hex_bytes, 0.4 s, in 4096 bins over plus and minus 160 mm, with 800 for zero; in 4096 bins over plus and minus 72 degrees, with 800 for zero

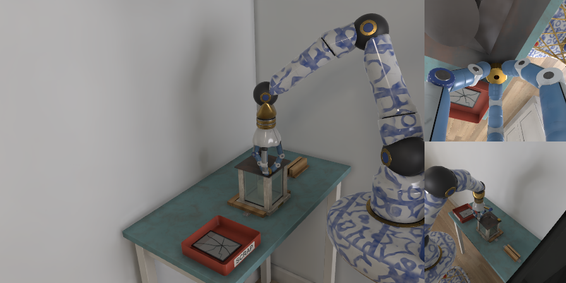R 134 605 1130, 0 100 -1, 69 -1 -72, 17, tips 0 -15 146, 15 9 145, -15 9 145. Base. Camera 773, -3 40 92, 100 7 0

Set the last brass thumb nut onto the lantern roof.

81080D80280B7FCD96FAC800800800800800800800800800800800800
